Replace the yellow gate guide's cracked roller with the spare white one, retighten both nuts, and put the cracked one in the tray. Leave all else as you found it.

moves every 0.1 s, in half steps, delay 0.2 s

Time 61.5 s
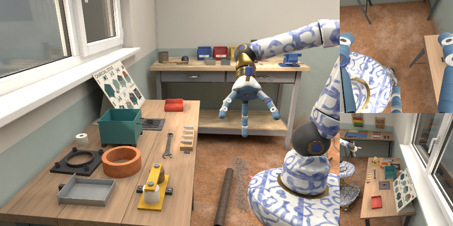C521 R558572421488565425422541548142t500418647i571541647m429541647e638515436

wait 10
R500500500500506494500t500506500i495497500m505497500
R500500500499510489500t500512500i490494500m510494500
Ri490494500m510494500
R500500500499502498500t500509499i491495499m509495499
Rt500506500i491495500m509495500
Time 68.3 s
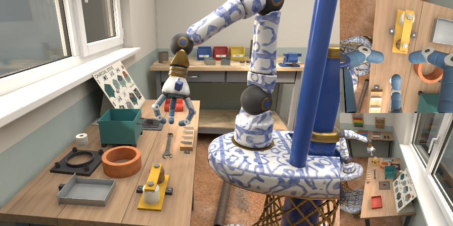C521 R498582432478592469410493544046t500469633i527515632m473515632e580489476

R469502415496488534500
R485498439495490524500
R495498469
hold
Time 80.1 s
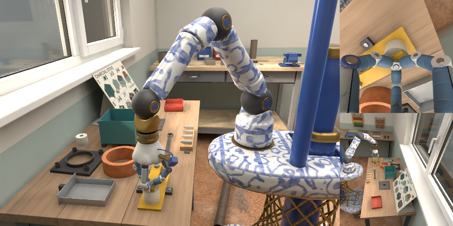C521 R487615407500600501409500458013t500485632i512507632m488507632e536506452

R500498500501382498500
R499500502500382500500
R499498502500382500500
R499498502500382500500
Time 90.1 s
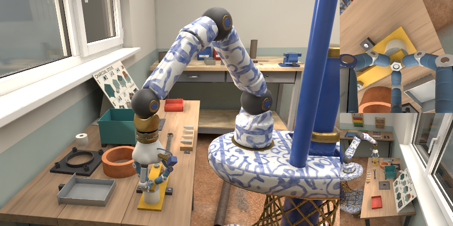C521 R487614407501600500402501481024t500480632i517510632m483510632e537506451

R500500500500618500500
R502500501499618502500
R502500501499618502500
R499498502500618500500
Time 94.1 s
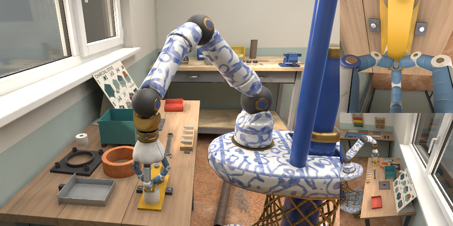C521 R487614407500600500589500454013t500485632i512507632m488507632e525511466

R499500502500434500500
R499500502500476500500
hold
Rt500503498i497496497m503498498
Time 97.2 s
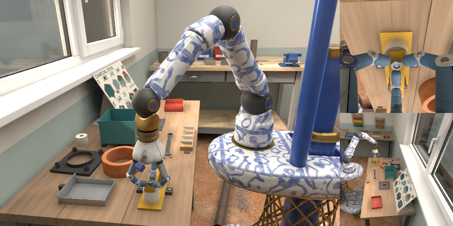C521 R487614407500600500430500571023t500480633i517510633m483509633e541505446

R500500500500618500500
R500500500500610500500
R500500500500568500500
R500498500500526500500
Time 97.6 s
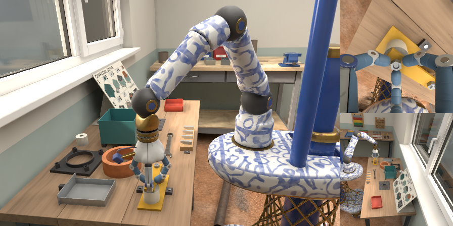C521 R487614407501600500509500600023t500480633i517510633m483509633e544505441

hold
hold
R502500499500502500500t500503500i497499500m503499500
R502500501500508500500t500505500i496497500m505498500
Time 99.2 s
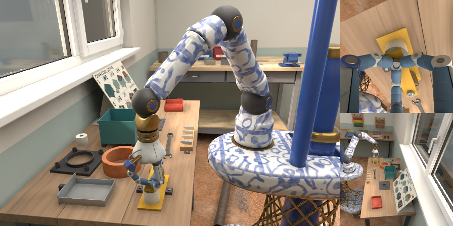C521 R487614407500600501430500572013t500485632i513508632m488507632e542505445

R501498498500384500500
R502498499500384500500
R502498501500384500500
R502498501501384498500
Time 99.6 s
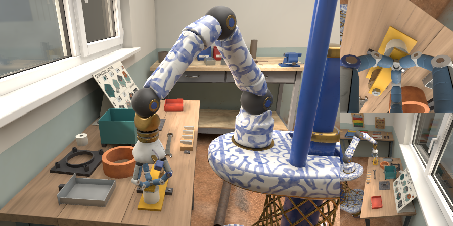C521 R487614407500600500400500494013t500485632i512507632m488507632e538505450

R502498501501384498500
R502498501500384500500
R502498501500384500500
R502498501500384500500
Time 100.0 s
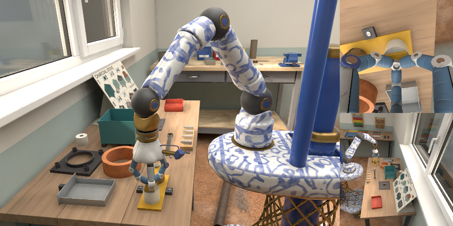C521 R487614407500600500439500421013t500485632i512507632m488507632e535506455

R502498501500384500500
R502498501500384500500e479510529
R502498501500384500500
R501498502500384500500
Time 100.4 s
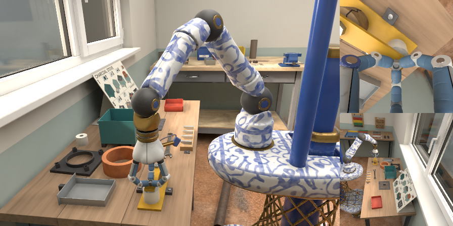C521 R487614407500600500509500400013t500485632i512507632m488507632e532507458

R501498502500384500500
R501498502500384500500
R501498502500384500500
R502496501500392500500
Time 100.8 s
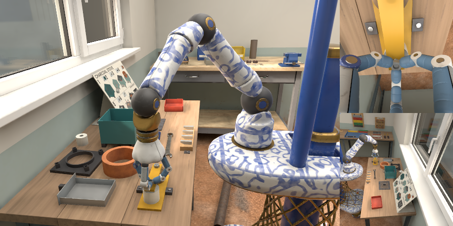C521 R487613407501600500581500442013t500485632i512507632m488507632e527510464

R500494500500432500500
R499492502500474500500
R499488502
R500484500
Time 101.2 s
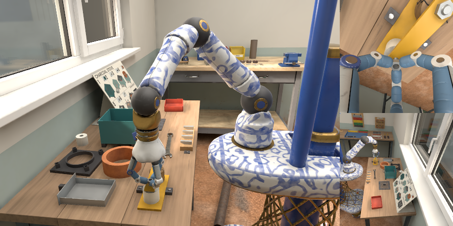C521 R487612407501600501600499501013t500485632i513507632m489507632e523512469

R501478498
R502476501
R502484501
hold
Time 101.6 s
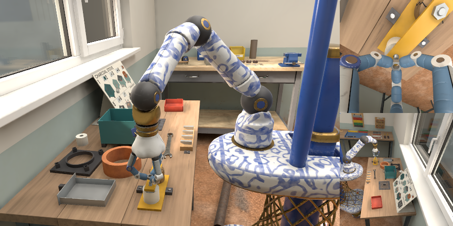C521 R487609407500600500600500501013t500485632i513507632m489507632e524511469

hold
hold
R504498514500518500500
R510498530500540500500t500505497i494496496m505497497
R517498547500564500500
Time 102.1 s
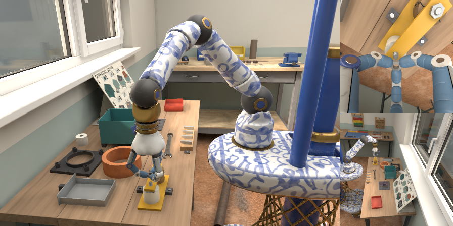C521 R487607407501600501600499501013t500485632i513507632m489507632e525510470

R522500559500582500500
R525500570500596500500
R527498575500604500500
R529498578500608500500
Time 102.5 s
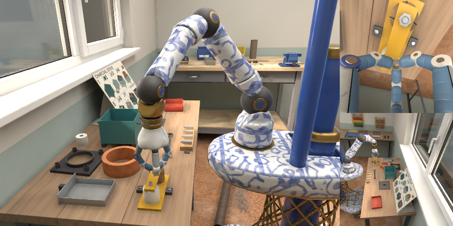C521 R490607416500600500591500459013t500485632i513506632m489507632e533504472

R529498578501608498500
R528500580501608498500
R529500578501608498500
R529506578501606498500
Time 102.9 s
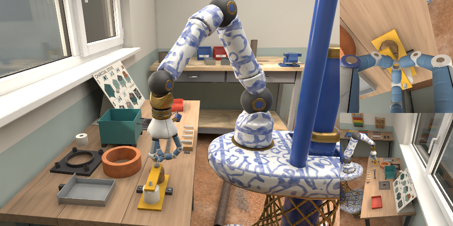C521 R497607432500600500535500406013t500485632i513506632m489507632e547496474

R528514573502602499500
R524536566502592499500
R519556554500574500500
R511572533500546500500
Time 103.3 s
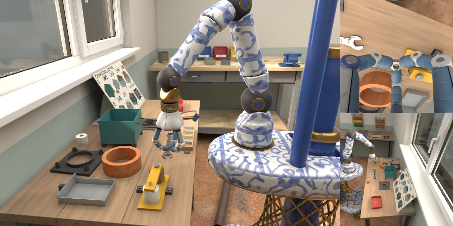C521 R503609449500600500458500409013t500485632i513506632m489507632e558492475

R506574516500522500500
R503562505502508501500
R502546501
R501528498
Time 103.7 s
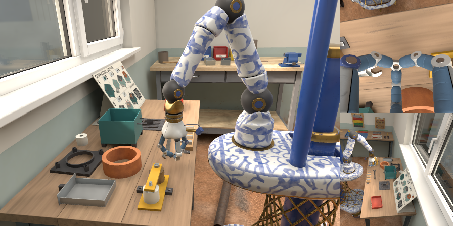C521 R506625457501600500427500432013t500485632i513506632m489507632e547496476

R500516500
R499506502
R500502500
hold
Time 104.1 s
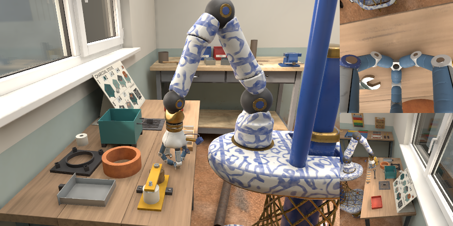C521 R506630457500600501427501432013t500485632i513506632m489507632e543498475

hold
Rt500502499i497498499m503498499
Rt500500501i499500500m501500500
Rt500499500i501500500m499500500
R500498500t500498500i501501500m498501500
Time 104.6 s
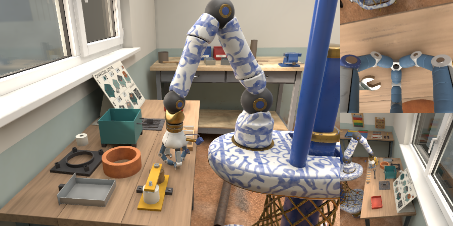C521 R506630457500600501427500432013t500485632i513507632m488507632e543498475

R500482500t500497500i502501500m498501500
R500458500t500497500i502501500m497502500
R498432499500502500500i502501500
R497418495498510499500i502501500m497502500
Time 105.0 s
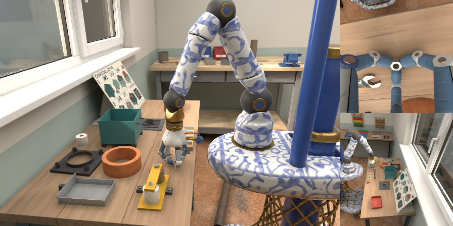C521 R506626457500600501427500432018t500482632i515508632m486508632e547496476

R494422486499536498500i501501500
R486434477501562498500i501501500
R481454467500586500500
R478470462500602500500
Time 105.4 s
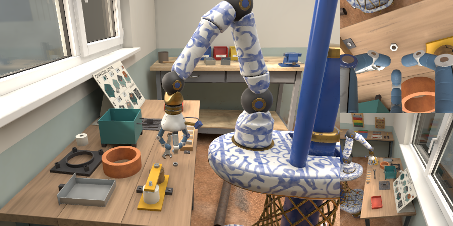C521 R505612455500600500416500446022t500481632i516509632m484510632e558492475

R477484460498610499500
R474492461498612499500
R476496461500610500500
R477498460500610500500
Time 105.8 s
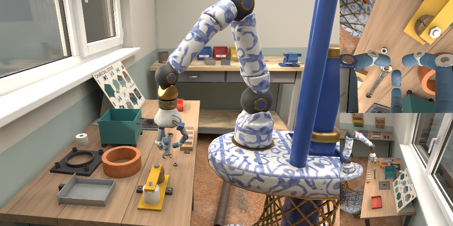C521 R500606447501600500402501518023t500481632i517509632m483510632e558492472

R477500458500612500500
R475500459499612502500
R478502462499604502500
R481506467499592502500
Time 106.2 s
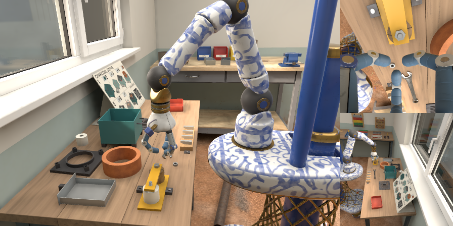C521 R495606438501600501446500584023t500481632i517509632m483510632e553494468

R485514474499574502500
R489524482500554500500e474512488
R493530489500530500500
R497532497
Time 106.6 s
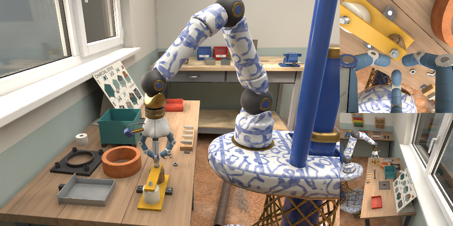C521 R491609431501600501509499600023t500481632i517509632m483510632e547497463

R502526501
R502516501
hold
hold
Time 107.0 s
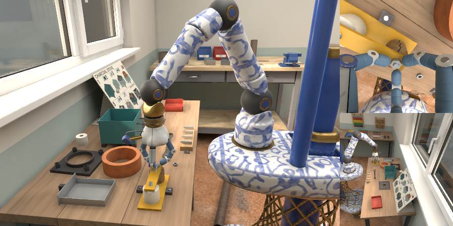C521 R490614431501600501513499599023t500481632i517509632m483510632e544499462

R500500500
hold
Rt500503500i498499500m502499500
Rt500505500i496498500m504498500
hold
Rt500504500i496498500m504497500
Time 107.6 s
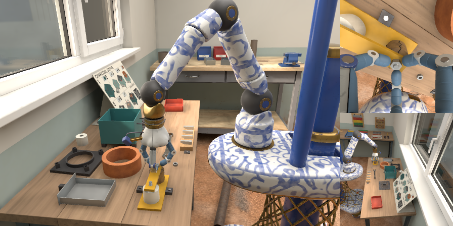C521 R490614431501600501513499599022t500481632i517509632m483510632e543499462

R502500501500498500500t500499500i496498500m504497500
Rt500499500i499500500m500499500
R500500500500494500500t500504497i494497496m506497496
R500500500500476500500t500510494i489494491m511494491
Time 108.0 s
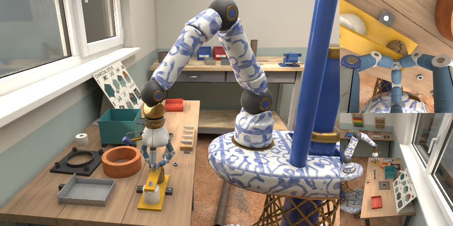C521 R490614431501600501513499599014t500485633i513507633m487508633e543499462

R500500500500452500500t500509495
R500498500500422500500t500507496m510495493
R500500500500398500500t500508495i490492492m511495492
R500500500500386500500i489492491m512494491
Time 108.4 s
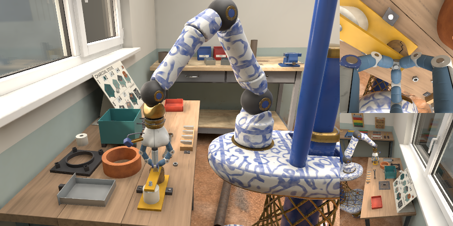C521 R490615431501600501487499599013t500485632i512508632m487506632e543499463

R500498500500384500500t500509494i487492490m513493490
R500498500500384500500t500510493i486491489m514492489
R500498500500384500500
R500500500500384500500e485506529
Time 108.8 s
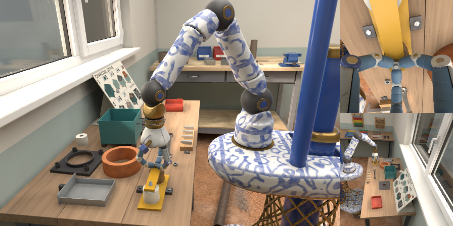C521 R490615431500600501425500566012t500486632i512507632m488507632e541500466

R500500500501386498500
R500500500501386498500
R502500501500384500500
R502500501500384500500
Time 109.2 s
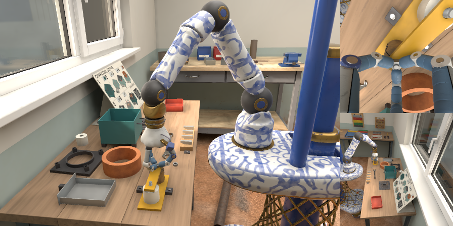C521 R490615431500600501401500487012t500486632i512507632m488507632e538501471

R500500500501386498500
R500500500501386498500
R502500501500384500500e479516535
R502500501500384500500
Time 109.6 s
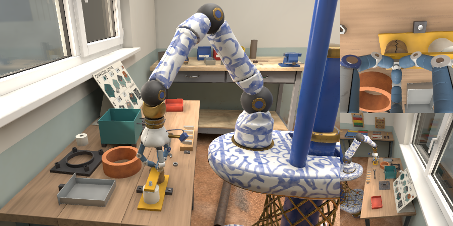C521 R490614431501600501453501412012t500486632i512507632m488507632e534503478

R502500501500384500500
R500500500500386500500
R500500500500386500500
R500500500500384500500
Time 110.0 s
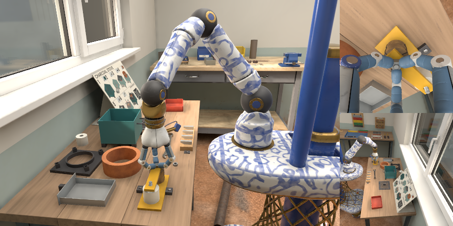C521 R490614430500600501536500407012t500486632i512507632m488507632e530507486

R500502500500384500500e471532539
R500502500500386500500
R500502500500392500500
R500502500500432500500
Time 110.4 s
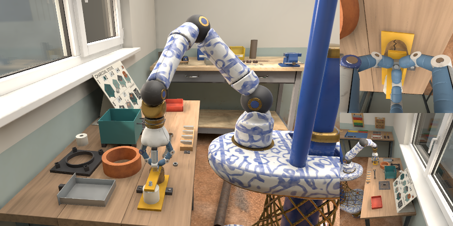C521 R490614430500600500594500466012t500486632i512507632m488507632e524513493

R500502500500476500500
hold
hold
Rt500505497i493495495m507495495
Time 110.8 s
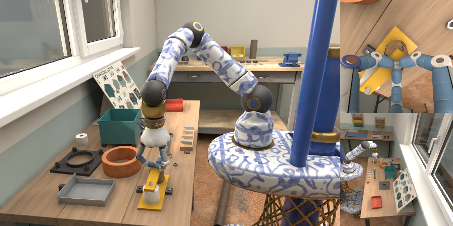C521 R490614430500600500600500506012t500486631i512507632m488507632e523516496

Rt500501500i499500500m501500500
Rt500499500i501500500m499500500
R502500501500510500500t500498500i501501500m499501500
R502500501500550500500t500497500i502501500m498501500
R500502500500592500500t500497500i502501500m498501500
R500500500500614500500t500497500i502502500m497501500
R500498500500618500500e524472468
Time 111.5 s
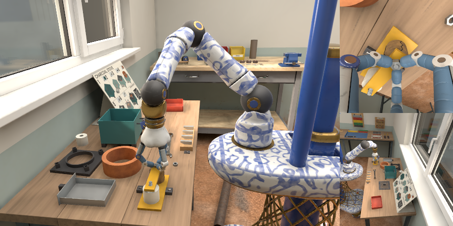C521 R490614431500600500600500491016t500484632i514508632m487508632e524514494

R500498500500618500500t500500499i501501500
R500500500500618500500t500500499
R500500500500618500500t500500501i501500500
R500498500500618500500m499500500
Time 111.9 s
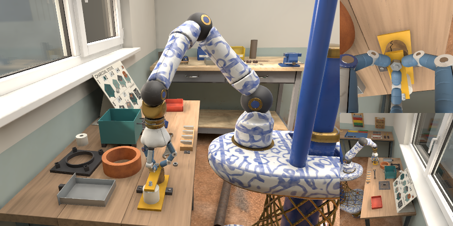C521 R490615431500600501559500419021t500481632i516509632m484509632e529508487

R499498502500618500500t500499501
R500500500500618500500
R500500500500618500500
R500498500500618500500e515490477
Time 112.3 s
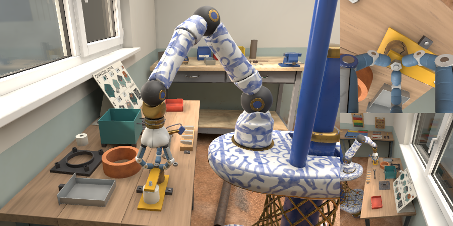C521 R490614431500600501476501403022t500481633i517509632m483509632e534504479

R500498500500618500500
R500500500499618502500
R500500500499618502500
R500500500500618500500
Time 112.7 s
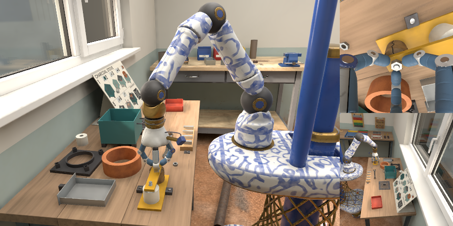C521 R490614431501600501410501456023t500480632i517509632m483509632e537501473

R500500500500618500500
R500500500500618500500
R502498501500618500500
R500498500500618500500
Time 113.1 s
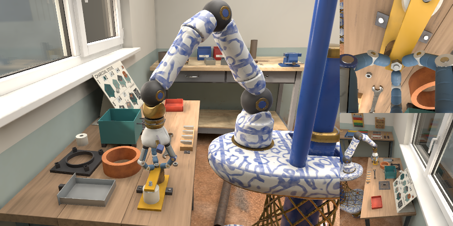C521 R490615431500600501409500541023t500480632i517509632m483509632e540500467

R500500500499618502500
R500500500499618502500e508498486
R502500501500618500500
R499500502500610500500
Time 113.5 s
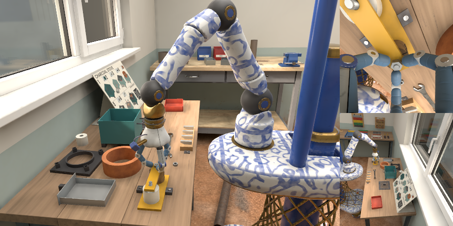C521 R490614431500600500472500596023t500480632i517509632m483509632e543499463

R500498500500570500500
hold
hold
R500500500
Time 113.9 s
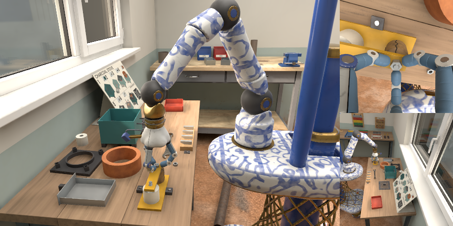C521 R490614431501600500545500589023t500480632i517509632m483509632e544499460

R500500500500500500500t500503500i498499500m502499500
Rt500505500i496498500m504498500
R500500500500502500500t500505500
Rt500504500i496498500m504498500
R500500500500494500500t500499500i498499500m504498500
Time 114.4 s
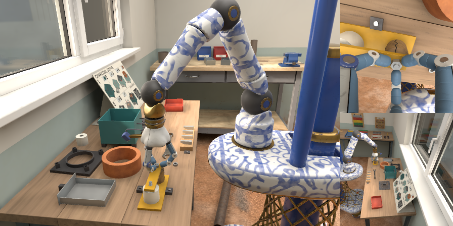C521 R490614431501600500545500589018t500483632i515508632m485508632e544499460

R499500502500452500500t500499500i499500500m500501500
R499500502500408500500t500502498i497498498m502499498
R500500500500386500500t500505497i495496496m505498496
R500500500500382500500t500506497i494495495m507496495
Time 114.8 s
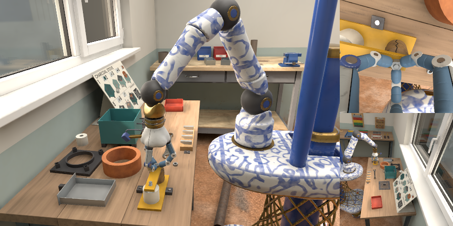C521 R490614431501600500524500597016t500484633i513508633m487507633e544499461

R500500500500382500500
R500498500500380500500
R500498500500382500500e486504527
R500498500500382500500
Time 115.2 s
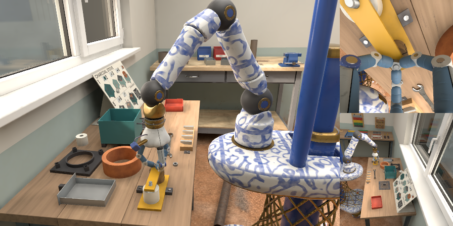C521 R490615431500600500451500587013t500485632i512507632m488507632e542499464

R500498500500382500500
R500498500500380500500
R502500501501382498500
R502500501501382498500
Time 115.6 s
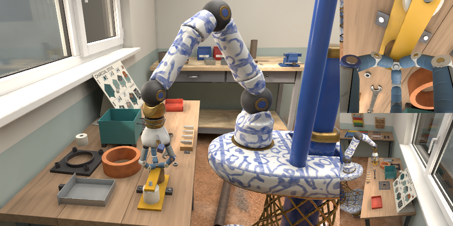C521 R490614431500600500400500507013t500485632i512507632m488507632e539500471

R500498500500380500500
R500498500500382500500e482512532
R502500501500382500500
R502500501500382500500
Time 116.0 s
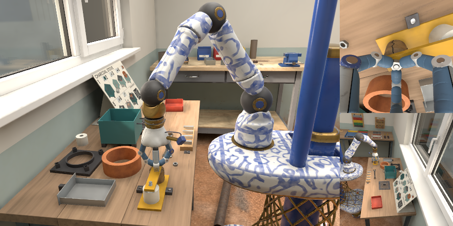C521 R490614431500600500424501435013t500485632i513507632m488507632e536502475

R502498501500382500500
R500500500500382500500
R500500500500382500500
R502500501500380500500e473526540
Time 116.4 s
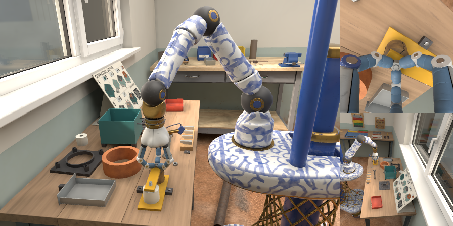C521 R490614431500600500500500400013t500485632i512507632m487507632e533505481

R500500500500380500500
R500500500500382500500
R500500500500382500500
R500500500500390500500
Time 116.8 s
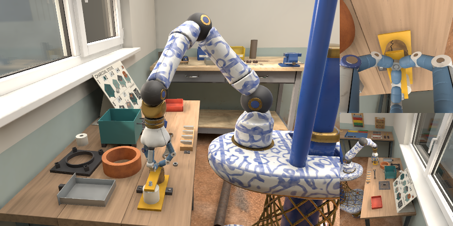C521 R490614430500600500577500437013t500485632i512507632m488507632e527510489

R500500500500430500500
R500500500500474500500
Rt500503498i496496497m504496497
Ri497497498m503497498
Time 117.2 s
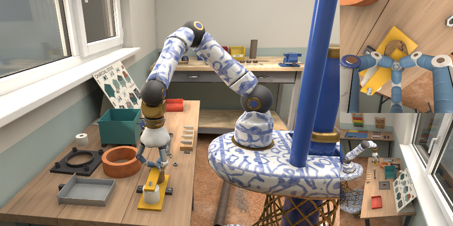C521 R490614430500600501600500504013t500485632i512507632m488507632e523515495

Rt500502499
Rt500501500i499499500m501499500
Rt500499500i500501500m500501500
Rt500499500i501501500m499501500
R500500500500508500500t500498500i502501500m498501500
R500500500500548500500t500497500i502501500m498501500e509490490
R500500500500592500500i503501500m497501500
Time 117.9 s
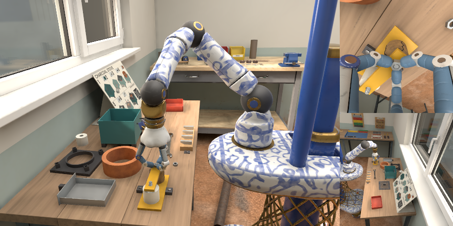C521 R490614430500600500600500505016t500484632i514508632m487508632e523515495

R500498500500614500500
R500498500500618500500t500499500m498501500
R499500502500618500500i501501500
R500500500500618500500e523476467
